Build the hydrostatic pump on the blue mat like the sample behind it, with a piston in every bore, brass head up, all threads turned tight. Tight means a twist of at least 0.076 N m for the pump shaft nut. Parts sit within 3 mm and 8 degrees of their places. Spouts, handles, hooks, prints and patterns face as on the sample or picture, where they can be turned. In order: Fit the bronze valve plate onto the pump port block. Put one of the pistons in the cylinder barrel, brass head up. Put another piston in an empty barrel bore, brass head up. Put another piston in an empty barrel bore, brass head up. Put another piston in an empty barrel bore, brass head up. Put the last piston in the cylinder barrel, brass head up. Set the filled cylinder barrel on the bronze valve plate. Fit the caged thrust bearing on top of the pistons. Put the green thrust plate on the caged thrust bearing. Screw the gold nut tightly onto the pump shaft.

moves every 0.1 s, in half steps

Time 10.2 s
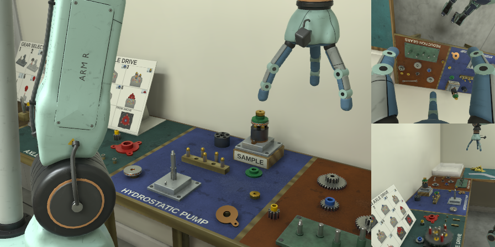C522 R551564433499600500444499583142t500418647i571541647m429541647e470494403

hold
B500501501
B502504503
B504509505
B505513508
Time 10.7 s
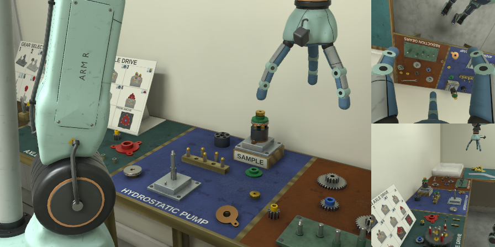C522 R551564435499600500443499582142t500418647i571541647m429541647e470494405

B506517511
B508521514
B509525517
B510528518
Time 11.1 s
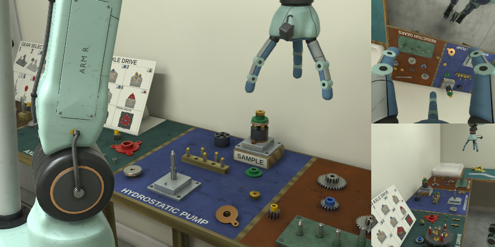C522 R547564449499600500440499580142t500418647i571541647m429541647e467494415

B511531519
B512533521
B513535523
B513536523
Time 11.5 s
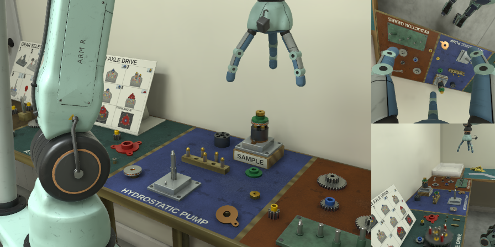C522 R539564470499600500435499576142t500418647i571541647m429541647e462494431

B513537524
B514537524
B513537524
B513537524
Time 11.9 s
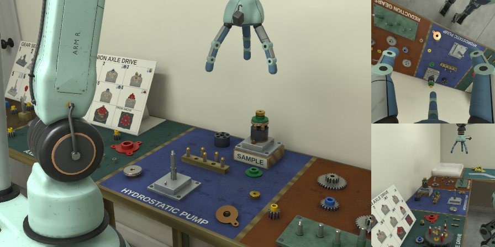C522 R529564493499600500429500571142t500418647i571541647m429541647e455494448

B513535523
B512533521
B511532521
B511529519
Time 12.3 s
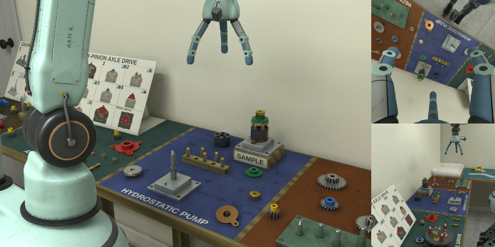C522 R518564513499600500425500566142t500418647i571541647m429541647e447494463

B510526517
B508522514
B507518512
B506514510
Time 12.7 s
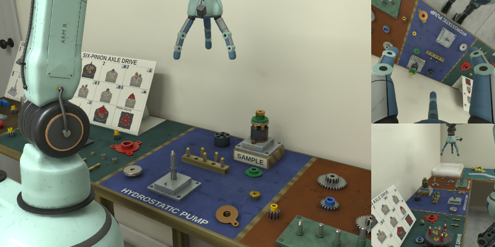C522 R510564526499600500422500562142t500418647i571541647m429541647e441494474

B504510507
B502506503
hold
hold
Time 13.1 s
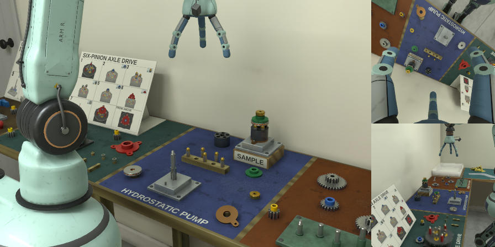C522 R508564530499600500421500561142t500418647i571541647m429541647e440494477

hold
hold
hold
R500504493500502500500t500508500i493496500m507496500
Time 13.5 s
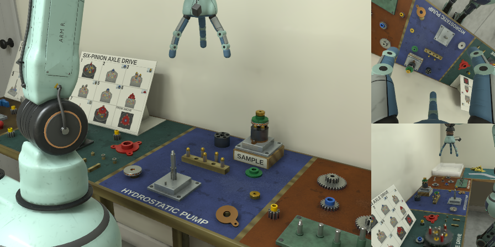C522 R508564530499600500421499561142t500418647i571541647m429541647e440494476

R503512483501506497500t500512500i490494500m510494500
R505530472501510497500t500511500i490495500m510495500
R509550463500514500500t500508499i491495499m509495499
R513570455500522500500t500506500i491495500m509495500
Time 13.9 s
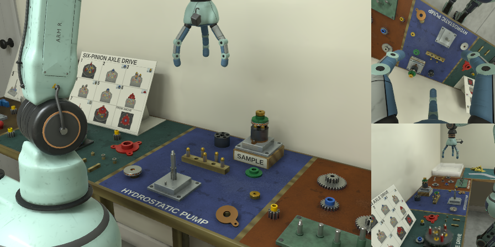C522 R509569525500600500425500566123t500430647i560535647m440535647e438493475

R514584449500528500500t500505500i491494500m509494500
R512590446500532500500t500506500i490494500m510494500
R510590447500534500500t500507500i490494500m510494500
R511588449499536498500t500508500i490494500m510494500
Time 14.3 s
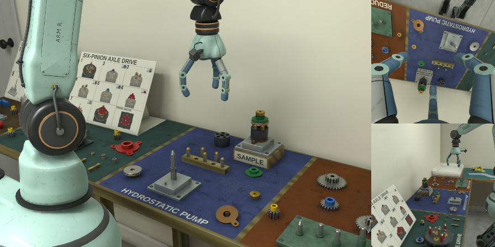C522 R512590513499600500444499583098t500439647i547527647m453527647e441494475

R513586452499536498500t500508500i490494500m510494500
R512588451506536498500t500508500i491495500m509495500
R511584452509536496500t500508500i496498500m504498500
R509586450511536495500t500509500i497498500m503498500
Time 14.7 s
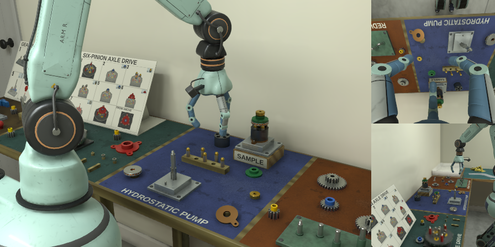C522 R514609502501600504469497595076t500449647i537522647m462522647e447495476

R508586451514534495500t500502500
R509588450515536497500t500508499i487492497m513492497
R512588451513534498500t500505500i499500500m501500500
R512594451513532498500t500505500
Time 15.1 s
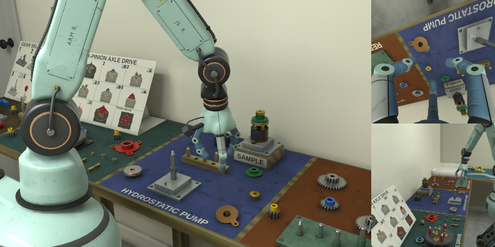C522 R517629491505599514495486599059t500457646i530517646m470517646e459499476

R511592452513530498500
R508584458513526498500
R507576464513520498500
R506554477513514498500
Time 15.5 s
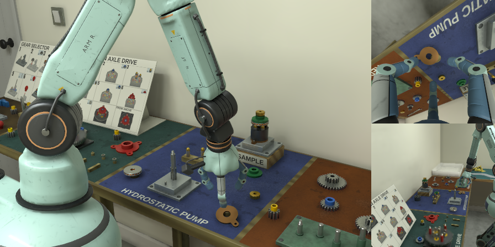C522 R519648482509597523514476596066t500458647i535521647m465521647e476508472

R501534487512508497500
R499516496
hold
hold
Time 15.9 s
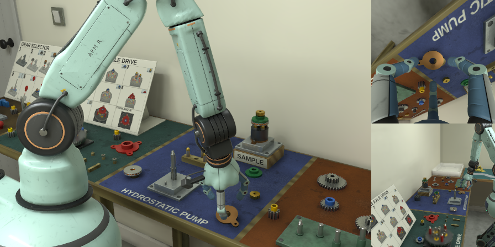C522 R519652480511595527517471594066t500458647i535521647m464521647e481511470

hold
R502500499
hold
R500500500
hold
R500502500
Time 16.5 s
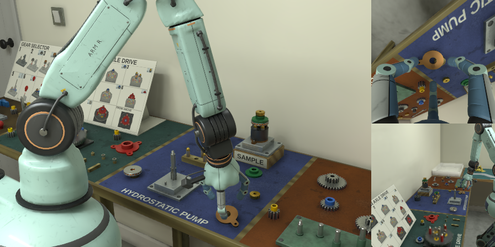C522 R519652480512595527517471594066t500458647i535521647m464521647e481511470

R501510502
R501520504
R502524506
R503522508
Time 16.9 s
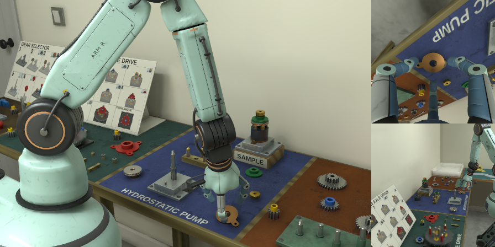C522 R519656481512596527517471594066t500458647i535521647m464521647e484513471

R503522508
R503520505t500505500i495497500m505497500
R503518505
R502516506t500505500
